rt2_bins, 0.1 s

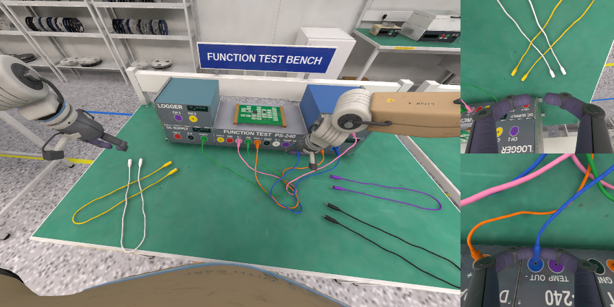R 526 -220 899, 42 0 -91, -1 100 0, 7, tips 0 -13 129, 0 11 130. L 367 373 1043, 29 -3 -96, 10 99 0, 19, tips 0 18 130, 0 -17 130. Base. Camera 97 9 1383, 64 6 -77, 10 -99 0

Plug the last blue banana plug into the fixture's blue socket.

0 131 128 128 128 128 128 255 128 128 128 128 128 128 128 128 128 128 128 128 217 128 128 128 128 128 128 128 128 128
